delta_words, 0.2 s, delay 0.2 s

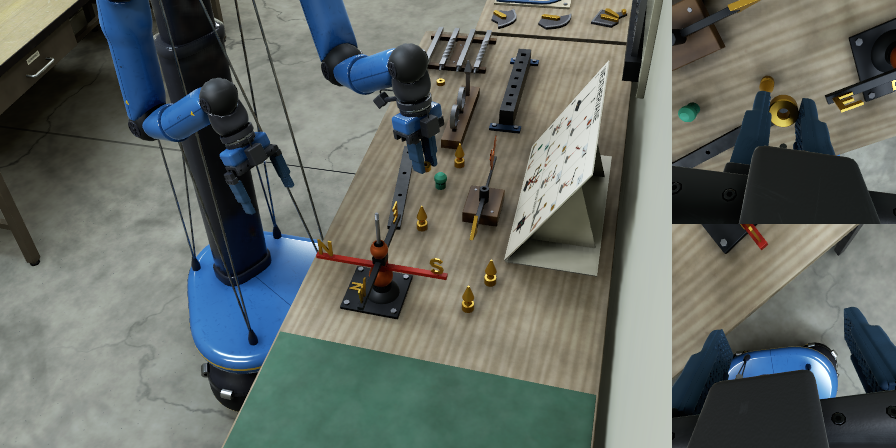R -232 1010 1245, 32 91 -28, -73 5 -68, 94. L 93 996 1297, 12 98 -13, -78 1 -62, 24. Base. Camera 1214, -6 66 75, 100 9 0

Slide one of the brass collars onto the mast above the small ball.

R right 0 L left 54 up 31 near 78 cw 4 close 24 B500500500
